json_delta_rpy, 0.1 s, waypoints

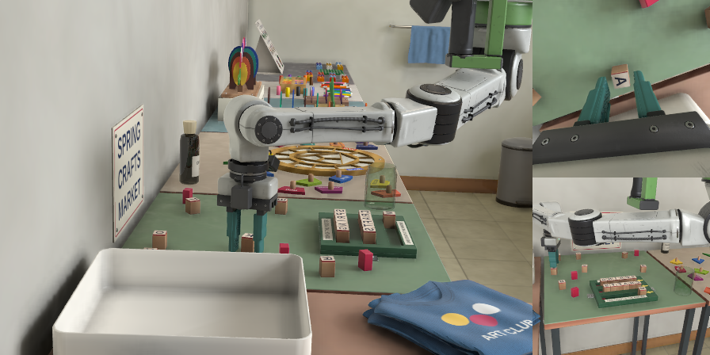R 829 413 56, 0 0 -100, -97 25 0, 35. Base. Camera 769 1767 508, 2 -97 -24, -100 -3 3

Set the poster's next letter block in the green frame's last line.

{"arm": {"position": {"x": 0.0, "y": 0.1, "z": -4.3}, "rotation": {"roll": 0.2, "pitch": -0.1, "yaw": 0.1}}, "base": {"forward": -0.4, "left": 0.3, "turn_left": 0.0}}
